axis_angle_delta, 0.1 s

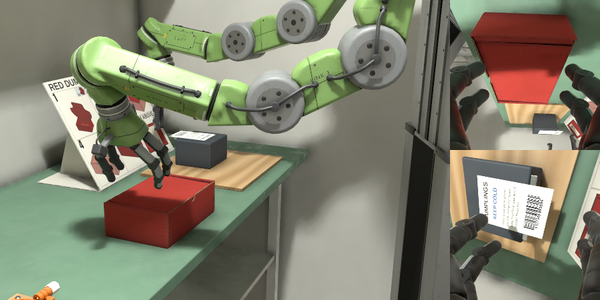R 481 -487 129, -31 10 -95, 92 -21 -32, 107, tips 18 -49 147, 18 74 147, -18 74 147, -18 -38 147. L 514 67 140, -18 -39 -90, 93 -38 -2, 90, tips 18 53 147, 18 -53 147, -18 -53 146, -18 53 147. Base. Camera 321 1144 489, 2 -96 -27, -100 -2 1

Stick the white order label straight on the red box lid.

right position: 0.6 -0.2 0.1; rotation: -0.10 0.18 -0.98 7.7; gripper: 10.5; thumb: 0.0 0.3 0.0; index: 0.0 -0.1 -0.1; middle: 0.0 0.0 -0.1; ring: 0.0 0.0 0.0
left position: 0.0 0.0 0.0; gripper: 9.0; thumb: 0.0 -0.1 0.0; index: 0.0 0.1 0.0; middle: 0.0 0.1 0.0; ring: 0.0 0.0 0.0
base: 0.0 0.0 0.0
